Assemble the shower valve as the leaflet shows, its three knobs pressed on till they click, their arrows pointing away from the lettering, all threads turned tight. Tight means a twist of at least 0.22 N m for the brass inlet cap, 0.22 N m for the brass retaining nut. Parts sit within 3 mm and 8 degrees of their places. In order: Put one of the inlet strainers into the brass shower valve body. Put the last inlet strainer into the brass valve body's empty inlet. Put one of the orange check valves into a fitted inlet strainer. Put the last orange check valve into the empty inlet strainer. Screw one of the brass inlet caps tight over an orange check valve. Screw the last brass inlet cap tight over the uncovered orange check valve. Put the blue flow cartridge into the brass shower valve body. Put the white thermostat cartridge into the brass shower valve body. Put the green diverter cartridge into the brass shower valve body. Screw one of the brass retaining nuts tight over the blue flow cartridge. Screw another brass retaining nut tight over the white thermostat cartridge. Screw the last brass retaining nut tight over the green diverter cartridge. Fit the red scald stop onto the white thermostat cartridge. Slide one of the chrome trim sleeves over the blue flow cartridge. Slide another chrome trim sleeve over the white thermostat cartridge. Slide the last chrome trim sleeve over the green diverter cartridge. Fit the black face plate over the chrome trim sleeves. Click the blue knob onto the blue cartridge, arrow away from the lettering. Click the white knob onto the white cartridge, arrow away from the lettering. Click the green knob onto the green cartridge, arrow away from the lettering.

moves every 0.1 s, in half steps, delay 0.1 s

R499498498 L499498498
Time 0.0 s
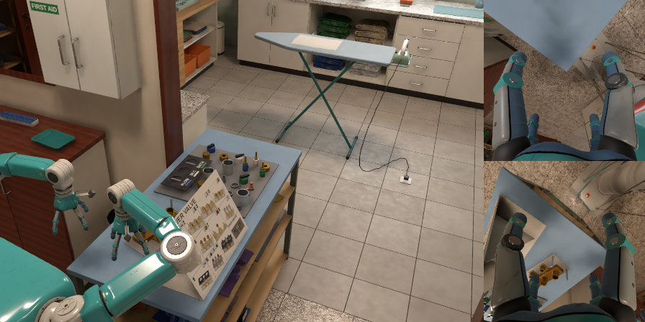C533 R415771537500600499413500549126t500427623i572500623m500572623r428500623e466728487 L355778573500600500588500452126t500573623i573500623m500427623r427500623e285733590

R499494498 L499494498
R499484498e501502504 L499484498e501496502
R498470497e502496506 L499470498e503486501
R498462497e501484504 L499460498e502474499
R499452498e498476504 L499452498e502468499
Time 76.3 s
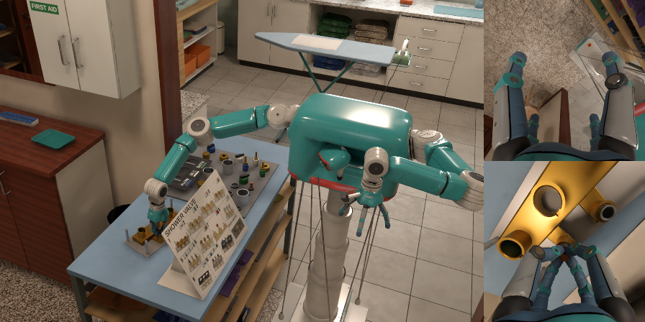C533 R427818607500600502579501439007t500490623i510500622m500511623r490500623e465731657 L603736535501600500408500538126t500573623i573500623m500427623r427500623e673697527

Rt500503499i496500498m500496498r504500498
Rt500499500i501500500m500501500r499500500
Rt500498500i502500500m500502500r498500500
Rt500497500i503500500m500503500r497500500
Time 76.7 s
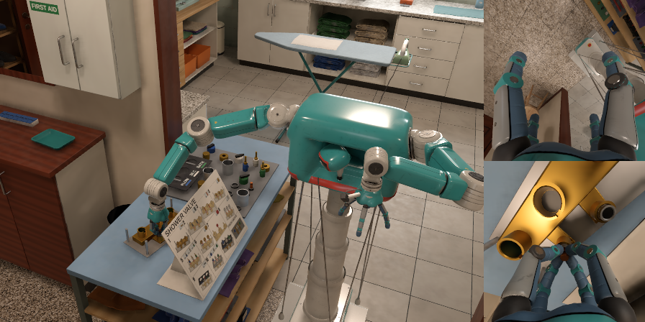C533 R427818607500600502579501439011t500488623i512500622m500512623r489500623e465731657 L603736535501600500408501538126t500573623i573500623m500427623r427500623e673697527

Rt500496500i504500500m500504500r495500501
Rt500496500i504500500m500504500r493500500
Rt500497500i503500501r493500501
Rt500498500m500502500r495500500
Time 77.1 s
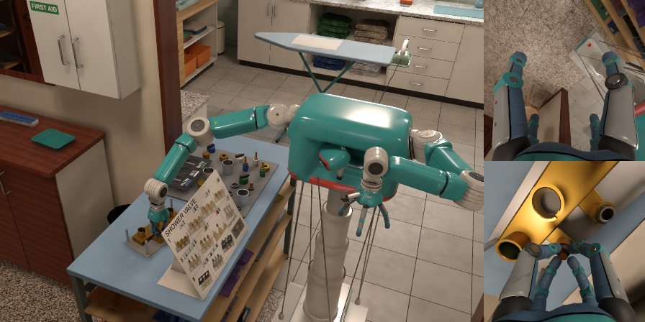C533 R427819607500600502579501439019t500484623i516500622m500516623r483500623e465731657 L603736535501600500408501538126t500573623i573500623m500427623r427500623e673697527

Rr499500500
R500492500t500497500i503500500m500503500r499500500
R500474500
R499454502497500501500e491466514
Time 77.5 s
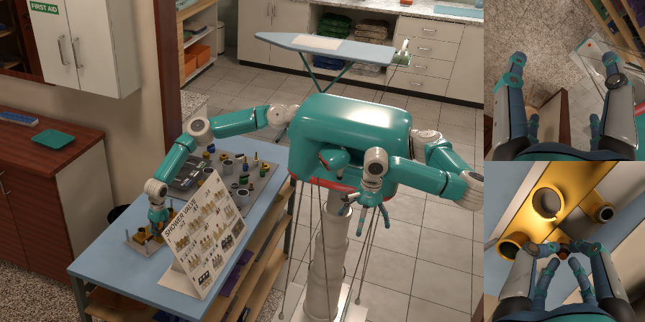C533 R427817607500600502579501439024t500481623i518500623m500519623r481500623e465730658 L603736535501600500408501538126t500573623i573500623m500427623r427500623e673697527

R499446502496500501500
R502452501
R502470501498500499500
hold
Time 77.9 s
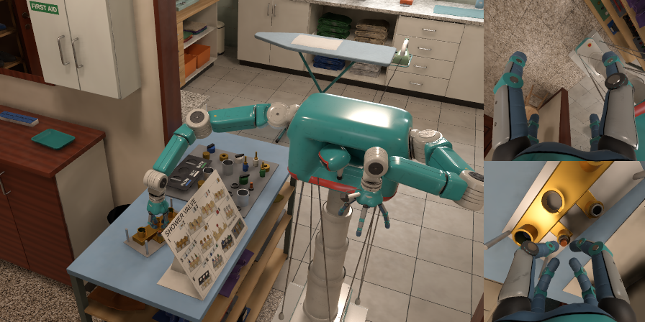C533 R427808607500600500579500439026t500480623i520500623m500519623r480500623e463723661 L603736536501600500408501538126t500573623i573500623m500427623r427500623e673697527

hold
hold
B498500500
B491500500
B481500500
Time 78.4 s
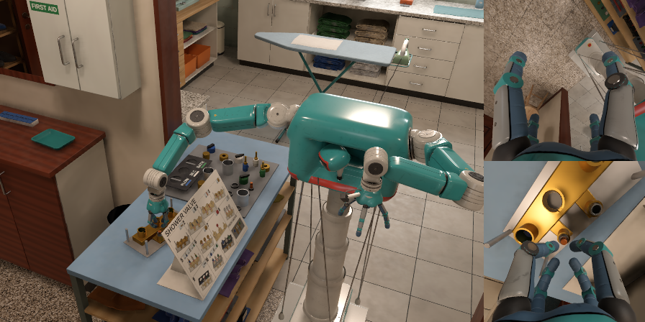C533 R427808607500600500579500439026t500480623i520500623m500520623r480500623e464723662 L603736536501600500408501538126t500573623i573500623m500427623r427500623e674697529

B471501497
B461501493
B453502493
B446502493
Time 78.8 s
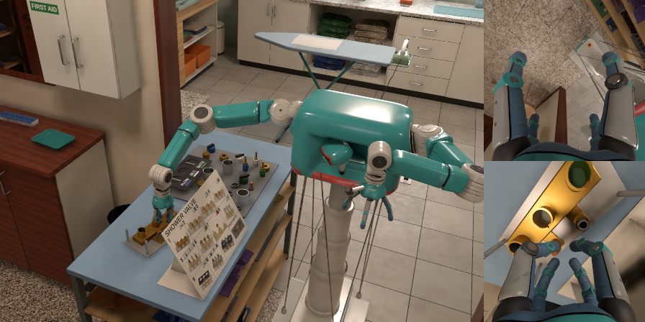C533 R433808619500600500580500440026t500480623i520500623m500520623r480500623e470723677 L610736549501600500407501537126t500573623i573500623m500427623r427500623e681697544

B440502495
B435502496
B433502497
B432502498
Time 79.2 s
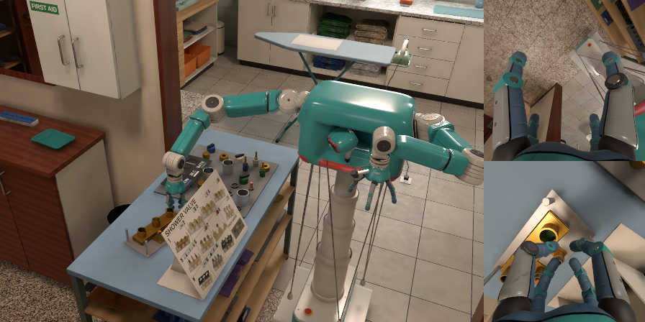C533 R443808645500600500579500439026t500480623i520500623m500520623r480500623e481723703 L619736574501600500408501538126t500573623i573500623m500427623r427500623e690697569

B433502499
B435501500
B440501501
B446501501
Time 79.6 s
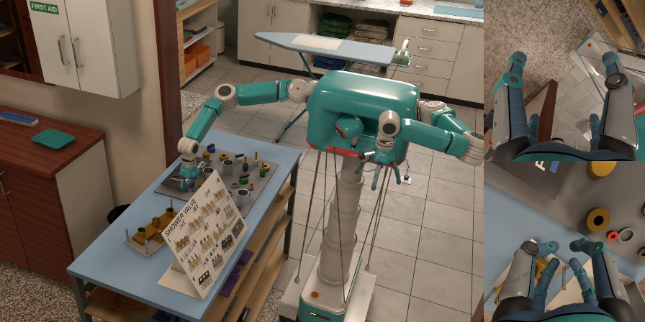C533 R453808669500600500579500439026t500480623i520500623m500520623r480500623e489723724 L629736597501600500408501538126t500573623i573500623m500427623r427500623e698697588

B453501501
B461501501
B470501501
B481501501
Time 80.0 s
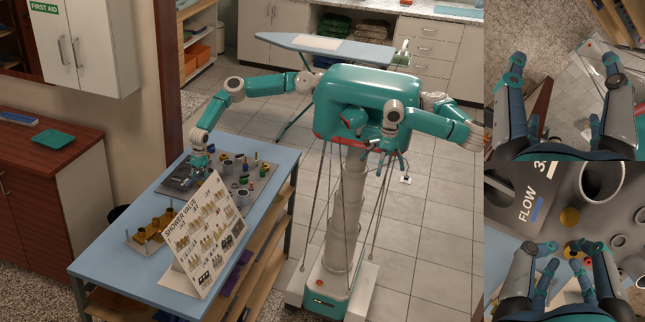C533 R461808688500600500579500439026t500480623i520500623m500520623r480500623e497723743 L637736616500600500408501539126t500573623i573500623m500427623r427500623e706697607

hold
hold
hold
hold
